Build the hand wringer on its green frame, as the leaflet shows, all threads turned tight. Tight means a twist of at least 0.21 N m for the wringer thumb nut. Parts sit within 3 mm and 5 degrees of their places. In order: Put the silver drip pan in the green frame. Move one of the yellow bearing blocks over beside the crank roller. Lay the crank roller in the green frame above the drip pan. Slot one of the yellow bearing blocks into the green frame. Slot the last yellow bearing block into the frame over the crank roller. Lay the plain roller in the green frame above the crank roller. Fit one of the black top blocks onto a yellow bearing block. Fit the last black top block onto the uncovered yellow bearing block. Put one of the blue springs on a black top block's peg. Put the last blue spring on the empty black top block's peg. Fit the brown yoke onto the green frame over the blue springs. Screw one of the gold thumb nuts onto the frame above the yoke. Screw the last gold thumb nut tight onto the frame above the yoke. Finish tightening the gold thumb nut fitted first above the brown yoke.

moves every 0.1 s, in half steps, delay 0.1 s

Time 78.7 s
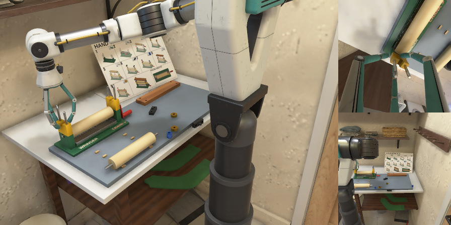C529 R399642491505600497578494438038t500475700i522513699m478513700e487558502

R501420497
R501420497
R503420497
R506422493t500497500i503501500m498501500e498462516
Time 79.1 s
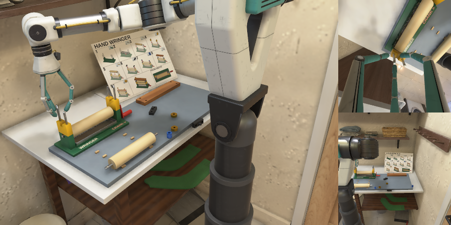C529 R399629491505600497578494438038t500475700i522513699m478513700e488553506

R516434492t500491500i508504500m493504500e505470524
R527448492t500487500i512507500m488507500
R532470490t500487500i512507500m488507500
R535482491
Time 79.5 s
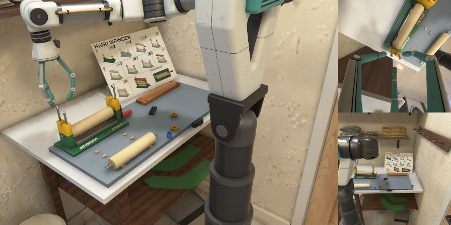C529 R402619490505600497578494438060t500463700i531518699m469518700e489548511

R544496487500500500500
R559506481503500501500
R581522477
R601540474501500502500
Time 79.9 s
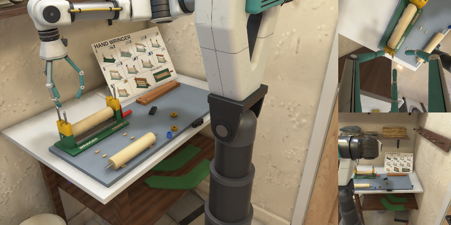C529 R408618489504600497578495438071t500458700i537521699m464521700e494550517

R613556471501500502500
R617566470
R618568467501500502500
R618570467
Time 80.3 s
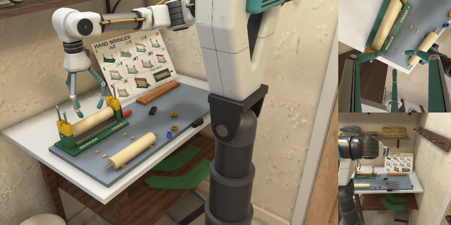C529 R426626485502600498578497438071t500458700i537521699m464521700e507559527

R618570467501500502500
R616572468
R614570469503500501500
R611570470
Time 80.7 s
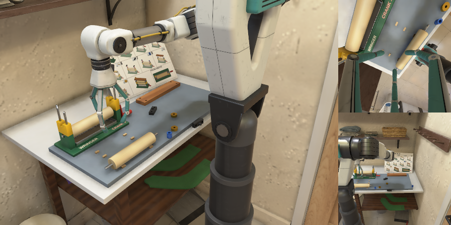C529 R448640480501600499578499438071t500458700i537521699m464521700e521569532

R597564473501500502500
R579560478
R554552484
R530546489
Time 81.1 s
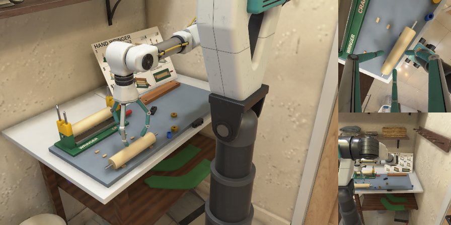C529 R462650476500600500578500438071t500458700i537521699m464521700e533576534

R512530493
hold
R501504497
hold
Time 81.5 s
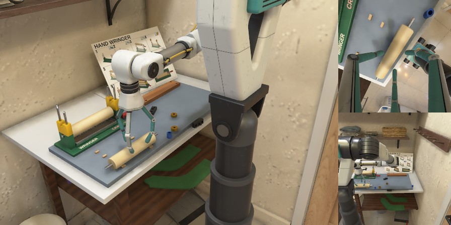C529 R466656475500600499578500438071t500458700i537521699m464521700e536579534

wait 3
R499508496502500499500
R496518495
R496528495
R497530497
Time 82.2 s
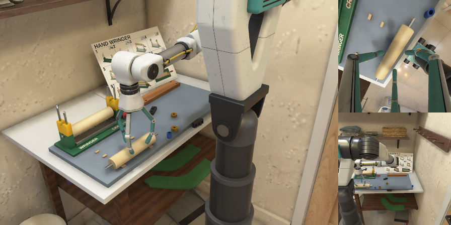C529 R466657475500600500578500438071t500458700i537521699m464521700e536579533

R499530498
R501526497
R501518497
hold
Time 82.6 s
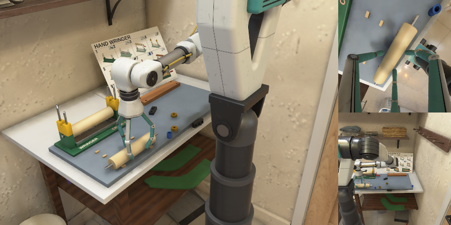C529 R466662475500600500578500438071t500458700i537521699m464521700e536581532

hold
hold
Rt500503500i498499500m502498500
Rt500509500i493496500m507496500
Rt500512500i490494500m511494500
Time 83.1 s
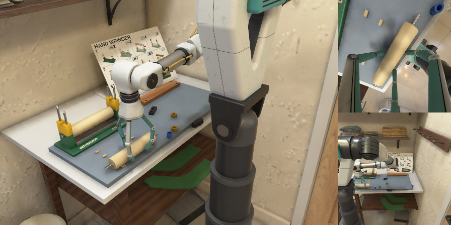C529 R466664475500600500578500438071t500458700i537521699m464521700e536581532

Rt500501500i499500500m502499500
Rt500503499i496497499m504497499
Rt500509497i490493497m510493496
Rt500514496i484490496m515490495
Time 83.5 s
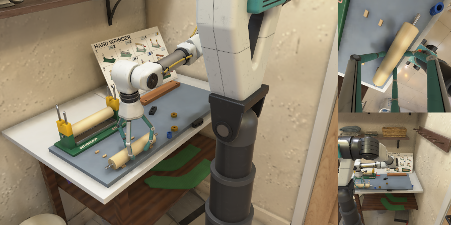C529 R466664475500600500578500438058t500464700i531519699m471518700e536581532

Rt500513497i487491497
Rt500516497i488490497m512490497
hold
hold
